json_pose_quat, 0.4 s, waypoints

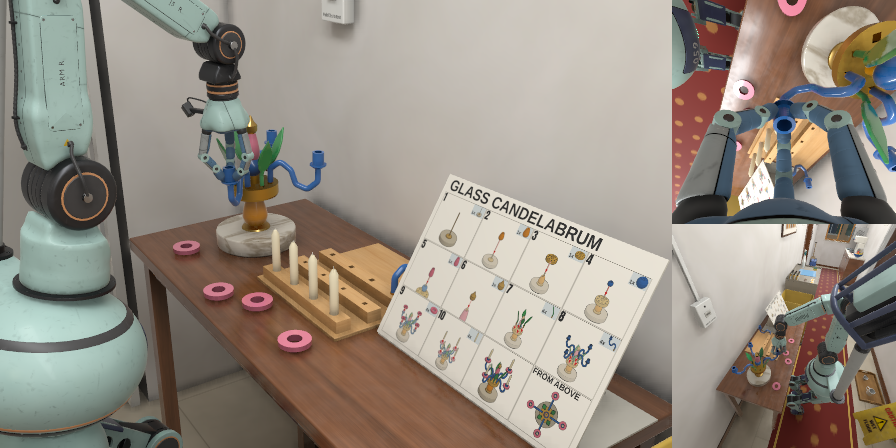R 287 1 212, 3 2 -100, 97 -25 2, 18, tips 0 -16 146, 14 8 146, -16 9 146. Base. Camera -538 -1146 669, 65 66 -38, 71 -70 -1
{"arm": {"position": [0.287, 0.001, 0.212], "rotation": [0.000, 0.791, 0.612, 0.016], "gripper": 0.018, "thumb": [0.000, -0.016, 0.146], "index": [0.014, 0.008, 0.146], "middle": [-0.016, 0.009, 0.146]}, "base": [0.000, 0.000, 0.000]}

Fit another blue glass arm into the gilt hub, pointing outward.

{"arm": {"position": [0.287, 0.001, 0.213], "rotation": [0.000, 0.791, 0.612, 0.017], "gripper": 0.025, "thumb": [0.000, -0.021, 0.146], "index": [0.019, 0.010, 0.146], "middle": [-0.020, 0.011, 0.146]}, "base": [0.000, 0.000, 0.001]}
